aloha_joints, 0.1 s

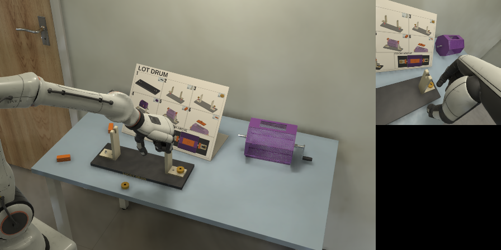R joints 15 -6 127 -14 23 25, 572 -109 176, 11 18 -98, 82 -57 -1, 33, tips 21 29 177, 22 104 178, 9 62 105, -14 57 94, -31 55 84. Torso joints 414. Base. Camera -356 -853 1116, 68 45 -58, 56 -83 1
[0.259, -0.098, 2.224, -0.238, 0.407, 0.428, 0.24, 0.021, 0.029, 0.177, 0.022, 0.104, 0.178, 0.009, 0.062, 0.105, -0.014, 0.057, 0.094, -0.031, 0.055, 0.084, 0.414, 0.000, 0.000, 0.000]

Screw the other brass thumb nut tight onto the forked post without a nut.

[0.194, -0.148, 2.293, -0.544, 0.442, 0.853, 0.25, 0.021, 0.028, 0.177, 0.021, 0.104, 0.178, 0.008, 0.062, 0.105, -0.014, 0.057, 0.093, -0.030, 0.056, 0.084, 0.414, 0.000, 0.000, 0.000]
